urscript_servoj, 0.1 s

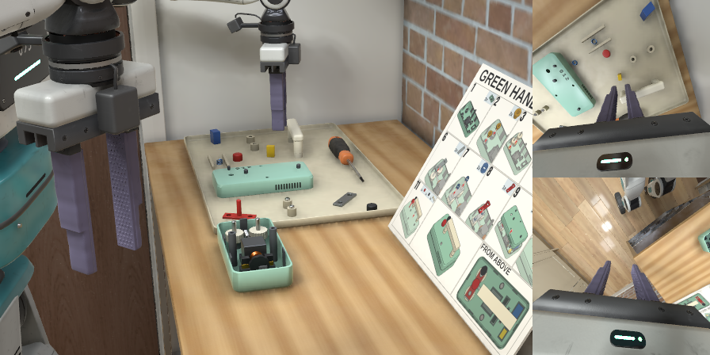R joints 148 74 -123 124 -65 101 -101, 323 -330 236, 0 0 -100, 52 85 0, 49. L joints 110 75 -118 74 97 -83 -8, 440 570 78, 0 0 -100, 10 99 0, 19. Torso joints 383. Base. Camera 529 -1031 574, -7 93 -36, 100 6 -3
servoj([2.5847, 1.2910, -2.1510, 2.1599, -1.1359, 1.7700, -1.7579]) # right
rq_move(158) # right
servoj([1.9209, 1.3136, -2.0655, 1.2979, 1.6986, -1.4450, -0.1479]) # left
rq_move(218) # left
set_torso([0.383])
set_base([0.000, 0.000, 0.0000])

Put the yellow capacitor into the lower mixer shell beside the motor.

servoj([1.8840, 1.3596, -2.0721, 1.3516, 1.6789, -1.3947, -0.1366]) # left
set_base([0.000, 0.000, 0.0003])
